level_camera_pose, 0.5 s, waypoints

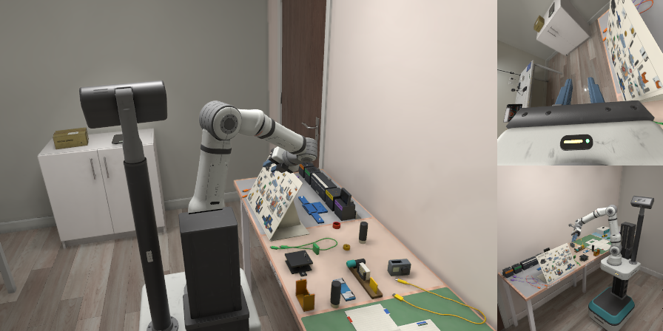R 65 571 1330, -55 54 64, 78 61 15, 30. Base. Camera 900, -1 39 92, 100 3 0
R516643583445554564578561515030 B500500500

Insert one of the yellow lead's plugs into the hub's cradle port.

R562652560458571557590525535030
